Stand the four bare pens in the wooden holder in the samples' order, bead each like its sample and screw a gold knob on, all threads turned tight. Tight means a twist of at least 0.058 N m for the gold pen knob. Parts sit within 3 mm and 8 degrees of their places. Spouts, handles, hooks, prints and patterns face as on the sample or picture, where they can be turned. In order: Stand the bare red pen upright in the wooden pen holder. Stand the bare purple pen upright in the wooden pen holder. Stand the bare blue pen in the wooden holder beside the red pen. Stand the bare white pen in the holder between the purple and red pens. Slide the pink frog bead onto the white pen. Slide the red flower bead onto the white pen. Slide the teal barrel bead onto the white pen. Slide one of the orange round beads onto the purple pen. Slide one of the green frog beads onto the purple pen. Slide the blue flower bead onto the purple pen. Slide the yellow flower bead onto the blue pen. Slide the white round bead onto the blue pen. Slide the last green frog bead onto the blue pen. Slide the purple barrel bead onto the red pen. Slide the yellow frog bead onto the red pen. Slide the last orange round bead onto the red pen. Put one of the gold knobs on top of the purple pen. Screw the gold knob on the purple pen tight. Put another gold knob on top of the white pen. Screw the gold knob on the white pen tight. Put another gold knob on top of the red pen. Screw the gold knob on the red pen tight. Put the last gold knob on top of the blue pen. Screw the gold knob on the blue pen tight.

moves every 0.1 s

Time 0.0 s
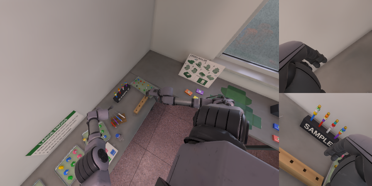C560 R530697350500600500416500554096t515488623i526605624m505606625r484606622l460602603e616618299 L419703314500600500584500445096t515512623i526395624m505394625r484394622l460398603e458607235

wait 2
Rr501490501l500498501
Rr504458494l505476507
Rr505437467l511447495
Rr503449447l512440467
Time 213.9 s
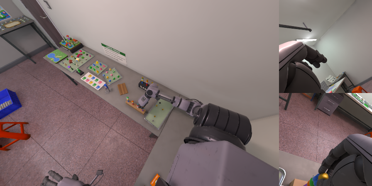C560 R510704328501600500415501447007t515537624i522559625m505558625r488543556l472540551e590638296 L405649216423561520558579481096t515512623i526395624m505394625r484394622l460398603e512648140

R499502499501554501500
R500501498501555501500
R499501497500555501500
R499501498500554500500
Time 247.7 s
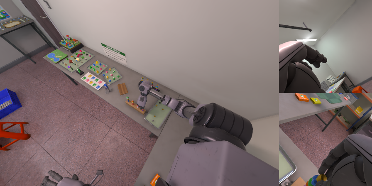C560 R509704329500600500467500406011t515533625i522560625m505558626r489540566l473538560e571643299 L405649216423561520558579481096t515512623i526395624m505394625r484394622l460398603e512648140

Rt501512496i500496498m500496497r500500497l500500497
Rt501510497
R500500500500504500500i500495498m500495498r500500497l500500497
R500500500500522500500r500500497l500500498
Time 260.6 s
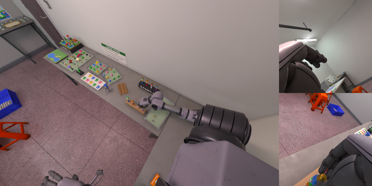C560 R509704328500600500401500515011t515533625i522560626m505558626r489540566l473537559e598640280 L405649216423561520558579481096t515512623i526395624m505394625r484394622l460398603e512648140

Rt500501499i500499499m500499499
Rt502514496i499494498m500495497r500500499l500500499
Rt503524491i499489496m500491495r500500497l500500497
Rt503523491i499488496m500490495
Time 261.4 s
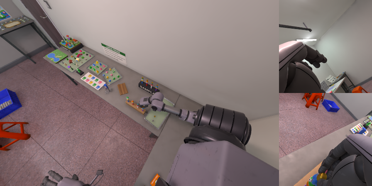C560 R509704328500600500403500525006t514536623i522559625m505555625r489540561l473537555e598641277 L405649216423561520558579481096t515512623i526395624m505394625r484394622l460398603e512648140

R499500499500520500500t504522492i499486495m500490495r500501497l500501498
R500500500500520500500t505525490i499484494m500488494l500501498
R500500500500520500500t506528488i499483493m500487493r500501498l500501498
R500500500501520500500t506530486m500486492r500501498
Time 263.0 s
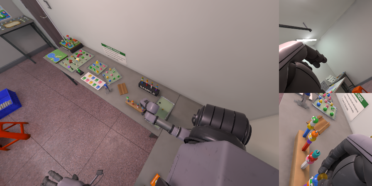C560 R509704328499600500453500588005t513537623i521558625m505556625r488543555l472540551e582650253 L405649216423561520558579481096t515512623i526395624m505394625r484394622l460398603e512648140

Rt502508498i500496499m500496499
R499500500t499500500i500501500m500501500
Rt500499500
R500501500500501500500i500501500
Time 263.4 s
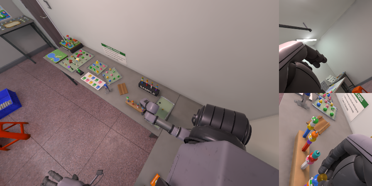C560 R509704328500600500453500588010t511534624i522560625m505558626r488543555l472540551e582650253 L405649216423561520558579481096t515512623i526395624m505394625r484394622l460398603e512648140

Rt501500500i500501500m500501500
Rt501498500i500503500m500503500
Rt502494500i501507500m500509500r500499503l500499502
Rt503493500r500499505l500499504
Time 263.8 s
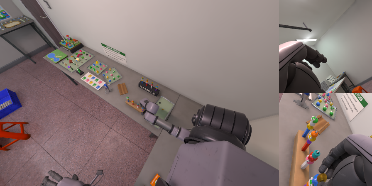C560 R509705328499600500453500589016t513532624i522563625m505561625r488542556l472540551e582650253 L405649216423561520558579481096t515512623i526395624m505394625r484394622l460398603e512648140

Rt502496500i500503500m500505500r500499506l500499505
Rr500499506l500499505
Rr500499505l500499504
Rr500499504l500499503
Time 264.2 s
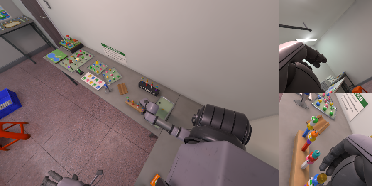C560 R509705328499600500453500589024t515527624i522566625m505566625r489541564l473538557e582650253 L405649216423561520558579481096t515512623i526395624m505394625r484394622l460398603e512648140

Rl500499502
hold
R500499500
R500495500
R502491500
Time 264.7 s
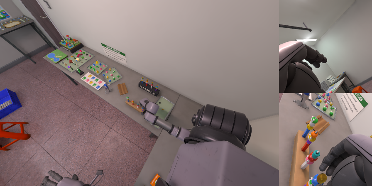C560 R509704328500600500453500589024t515527624i522566625m505566625r489540566l473537559e582650253 L405649216423561520558579481096t515512623i526395624m505394625r484394622l460398603e512648140

R507487501500497500500
R513487502500494499500
R521493503500489499500
R525500503500485500500
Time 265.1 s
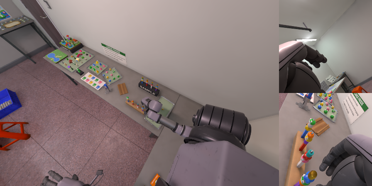C560 R514699329500600500446500584024t515527624i522566625m505566625r489540566l473537559e591647257 L405649216423561520558579481096t515512623i526395624m505394625r484394622l460398603e512648140

R528508503500483500500
R528512503500482501500t500501500i500499500m500499500
R528515503500482501500t501503499i500498499m500498499
R529516504500481500500t500500501i500499500m500499500
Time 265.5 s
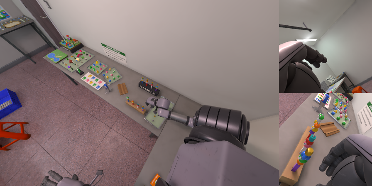C560 R525704330500600500427499568022t515528624i522565625m505565625r489540566l473537559e609635269 L405649216423561520558579481096t515512623i526395624m505394625r484394622l460398603e512648140

R528517504500481500500
R526516503500482500500
R527516503500482500500
R527516503500481500500t500501500
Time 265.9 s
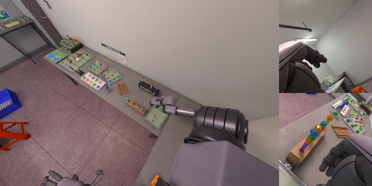C560 R536711331500600501411500546023t515528625i522565625m505565625r489540566l473537559e618625279 L405649216423561520558579481096t515512623i526395624m505394625r484394622l460398603e512648140

R528516504500481500500
R527516504500481500500
R527516503500482499500
R527515503499481499500
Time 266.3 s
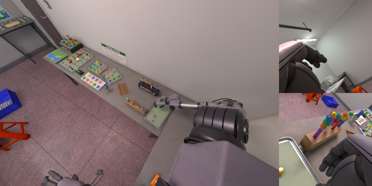C560 R548718333500600501402500520022t515528625i522565625m505565625r489540566l473537559e620616290 L405649216423561520558579481096t515512623i526395624m505394625r484394622l460398603e512648140

R527515503499481500500
R527514504500481500500
R525514503500482500500
R522513501499484500500
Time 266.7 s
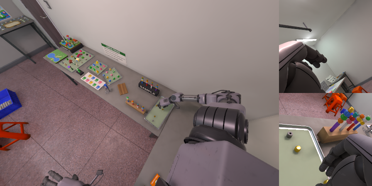C560 R559724334500600501400500494022t515528625i522565625m505565625r489540566l473537559e618612300 L405649216423561520558579481096t515512623i526395624m505394625r484394622l460398603e512648140

R516510502499487500500
R510507501499491500500
R505504500
hold
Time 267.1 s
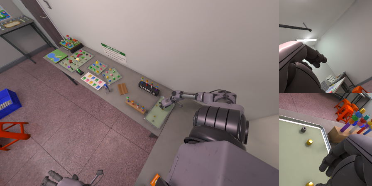C560 R564727335499600500402500481022t515528625i522565625m505565625r489540566l473537559e615615301 L405649216423561520558579481096t515512623i526395624m505394625r484394622l460398603e512648140

hold
hold
R500504500500498500500
R500510500500497500500
R500517500500496500500
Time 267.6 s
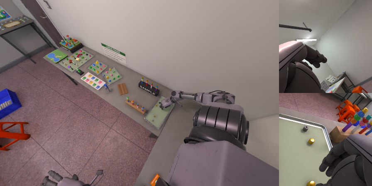C560 R564729335500600500402500478022t515528625i522565625m505565625r489540566l473537559e614617300 L405649216423561520558579481096t515512623i526395624m505394625r484394622l460398603e512648140

R500522499500495499500
R500522499500495499500
R499520499
R500515500
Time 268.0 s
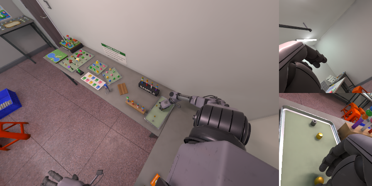C560 R564738334500600500404500473022t515528625i522565625m505565625r489540566l473537559e607627297 L405649216423561520558579481096t515512623i526395624m505394625r484394622l460398603e512648140

R500509500
hold
hold
hold
Rt500504500i500498500m500498500
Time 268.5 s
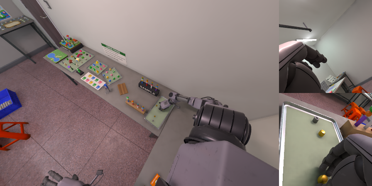C560 R564740334500600500404500473022t515528625i522565625m505565625r489540566l473537559e605629297 L405649216423561520558579481096t515512623i526395624m505394625r484394622l460398603e512648140

Rt500507500i499495500m500495500
Ri499494500m500495500
Rt500506500i499494500m500495500
Ri499494500
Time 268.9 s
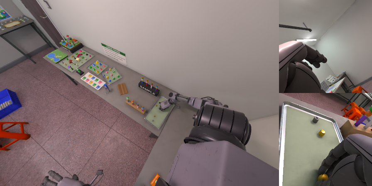C560 R564740334500600500404501473011t515534625i522560626m505561626r489540566l473537559e605629297 L405649216423561520558579481096t515512623i526395624m505394625r484394622l460398603e512648140

Rt500501499m500500499
Rt501507498i500498499m500497499
Rt502512496i500497498m500495498r500500497l500501498
Rl500500497
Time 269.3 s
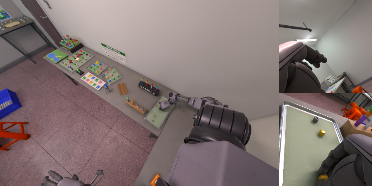C560 R564740334501600500404501473009t515535625i521558626m505560626r489540565l473538559e605629297 L405649216423561520558579481096t515512623i526395624m505394625r484394622l460398603e512648140

Rt501510497i500495498r500500497
Rm500495498r500500497l500500498
Rl500500498
Rr500500497l500500498
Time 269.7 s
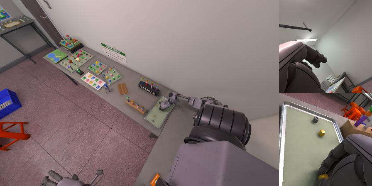C560 R564740334500600500404501473008t515536624i521558625m505560626r489540561l473538555e605629297 L405649216423561520558579481096t515512623i526395624m505394625r484394622l460398603e512648140

R500499500500499500500
R500496501r500501497l500501498
R498491501
R492481501500497500500
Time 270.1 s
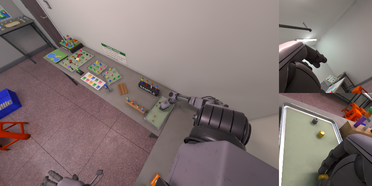C560 R564738334501600500404501472008t515536624i521558625m505560626r488541558l473538553e606627297 L405649216423561520558579481096t515512623i526395624m505394625r484394622l460398603e512648140

R486473500500494500500r500501499l500501499
R477467501500490500500
R470465501500487501500
R464466501499485501500
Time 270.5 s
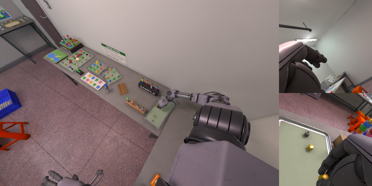C560 R555725335500600501409501459008t515536624i521558625m505560626r488542557l472539552e611620301 L405649216423561520558579481096t515512623i526395624m505394625r484394622l460398603e512648140

R462468501499484500500
R459470501500484500500t500510497m500494497r500501499l500501499
R457471501500484500500
R457473501500485500500
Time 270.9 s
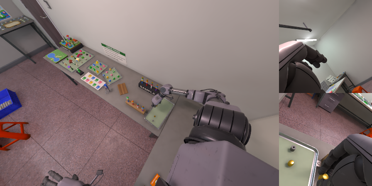C560 R538712335500600501421501439008t514536624i521558625m505560625r488543556l472540551e606621306 L405649216423561520558579481096t515512623i526395624m505394625r484394622l460398603e512648140

R456475501499485500500t501510497
R455476501499484500500t501511497
R454478502500484500500i500494499
R452480502500484501500t502512496i500494498m500493497
